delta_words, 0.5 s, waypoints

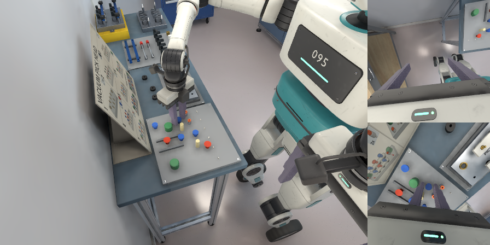R -44 631 523, 0 100 0, 68 0 73, 31. L 204 404 114, 0 100 0, -30 0 95, 128. Base. Camera 653, -3 78 62, 100 4 0

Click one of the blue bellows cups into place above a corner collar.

R right 0 close 18 L right 0 B500500500
